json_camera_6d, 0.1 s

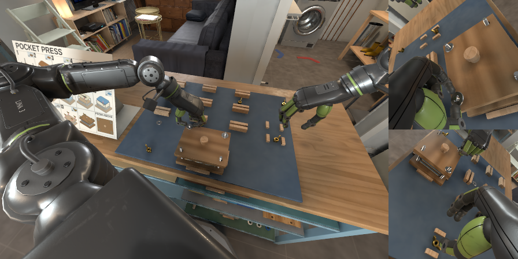R 301 -16 449, 1 64 77, -96 -20 18, 37, tips 16 21 124, 23 73 126, 6 72 125, -10 41 66, -22 39 59. L -9 -11 533, 1 63 77, -99 -7 7, 11, tips 16 -24 106, 18 -57 108, 6 -44 66, -10 -42 59, -22 -40 54. Base. Head 38 50. Camera 483, 0 -64 -77
{"right": {"position": [0.301, -0.016, 0.449], "rotation": [-0.264, 0.746, -0.611, -0.964, -0.198, 0.176], "gripper": 0.037, "thumb": [0.016, 0.021, 0.124], "index": [0.023, 0.073, 0.126], "middle": [0.006, 0.072, 0.125], "ring": [-0.010, 0.041, 0.066], "little": [-0.022, 0.039, 0.059]}, "left": {"position": [-0.009, -0.011, 0.533], "rotation": [-0.100, 0.771, -0.628, -0.995, -0.073, 0.070], "gripper": 0.011, "thumb": [0.016, -0.024, 0.106], "index": [0.018, -0.057, 0.108], "middle": [0.006, -0.044, 0.066], "ring": [-0.010, -0.042, 0.059], "little": [-0.022, -0.040, 0.054]}, "base": [0.000, 0.000, 0.000], "head": [0.657, 0.878]}

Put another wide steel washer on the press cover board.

{"right": {"position": [0.300, -0.016, 0.449], "rotation": [-0.264, 0.746, -0.611, -0.964, -0.197, 0.176], "gripper": 0.037, "thumb": [0.016, 0.021, 0.124], "index": [0.023, 0.073, 0.126], "middle": [0.006, 0.072, 0.125], "ring": [-0.010, 0.041, 0.066], "little": [-0.021, 0.039, 0.059]}, "left": {"position": [-0.009, -0.010, 0.535], "rotation": [-0.100, 0.772, -0.628, -0.995, -0.072, 0.070], "gripper": 0.009, "thumb": [0.015, -0.025, 0.105], "index": [0.020, -0.053, 0.106], "middle": [0.006, -0.044, 0.067], "ring": [-0.010, -0.042, 0.059], "little": [-0.021, -0.040, 0.054]}, "base": [0.000, 0.000, 0.000], "head": [0.656, 0.877]}
